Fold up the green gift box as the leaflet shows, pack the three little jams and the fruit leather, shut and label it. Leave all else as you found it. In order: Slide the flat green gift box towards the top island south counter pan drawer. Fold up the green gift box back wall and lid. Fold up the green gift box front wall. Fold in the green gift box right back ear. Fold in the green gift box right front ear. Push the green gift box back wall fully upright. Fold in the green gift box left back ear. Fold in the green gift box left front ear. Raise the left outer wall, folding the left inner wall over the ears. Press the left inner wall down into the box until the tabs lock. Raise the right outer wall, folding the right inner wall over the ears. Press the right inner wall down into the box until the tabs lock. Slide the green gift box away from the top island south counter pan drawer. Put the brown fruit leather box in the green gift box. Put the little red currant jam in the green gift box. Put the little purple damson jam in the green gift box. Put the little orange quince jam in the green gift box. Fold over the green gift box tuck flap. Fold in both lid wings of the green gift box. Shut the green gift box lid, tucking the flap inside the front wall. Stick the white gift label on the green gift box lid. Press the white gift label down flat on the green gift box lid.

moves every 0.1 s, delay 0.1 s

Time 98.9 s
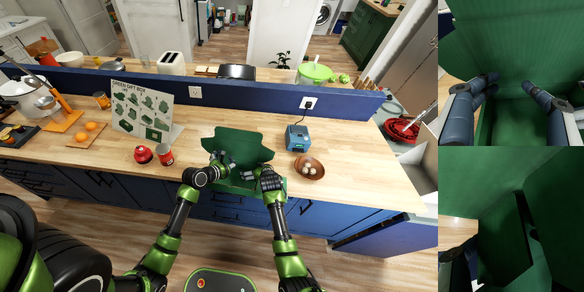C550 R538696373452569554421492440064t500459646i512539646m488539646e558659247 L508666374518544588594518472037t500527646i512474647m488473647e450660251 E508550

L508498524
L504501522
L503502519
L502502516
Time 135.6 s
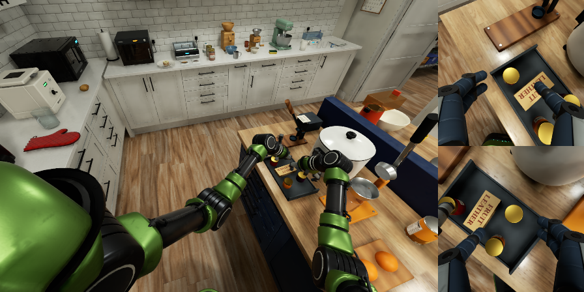C545 R602678380518593533587500451087t500448646i512551647m488551647e578640272 L575675406521582553593500464079t500549646i512452647m488452646e495636312 E525545

L499498499
hold
hold
hold
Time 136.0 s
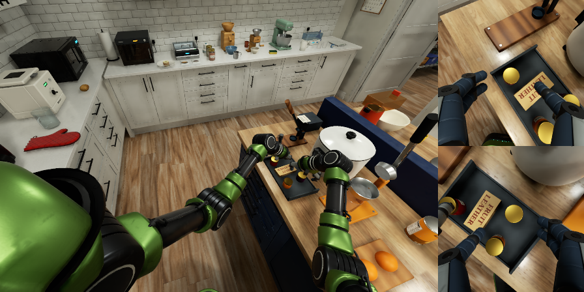C545 R602678380518593533587500451087t500448646i512551647m488551647e578640272 L575675406521582553593500464079t500549646i512452647m488452646e495636313 E525545

L501510504t500495500i500505500m500505500
L503521508
L504530511t500495500i500505500m500505500
L504531510t500495500i500505500m500505500
L504526508t500495500i500505500m500505500
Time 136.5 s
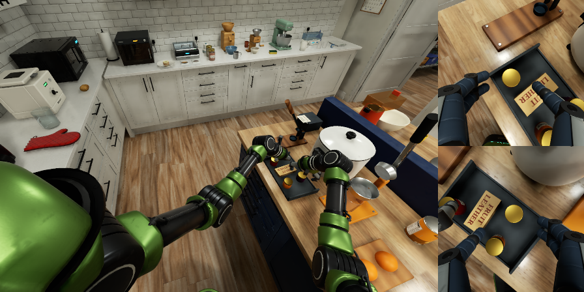C545 R602678380518593533587500451087t500448646i512551647m488551647e578640272 L576681408521582553593500464071t500544646i512457647m488456646e497634315 E525545

L502520506t500495500i500505500m500505500
L502515504t500495500i500505500m500505500
L500514503t500495500i500505500m500505500
L500509502t500495500i500505500m500505500
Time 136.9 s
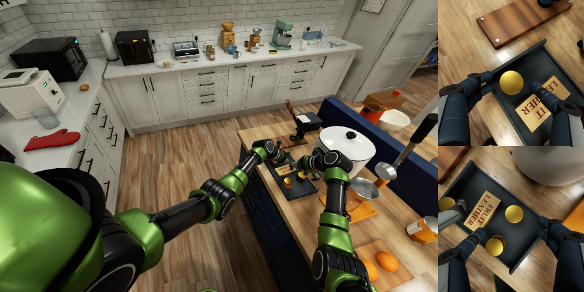C545 R602678380518593533587500451087t500448646i512551647m488551647e578640272 L577689411521582553593500464059t500538646i512462647m488462646e499630318 E525545

Lt500495500i500505500m500505500
Lt500495500i500505500m500505500
Lt500495500i500505500m500505500
Lt500495500i500505500m500505500
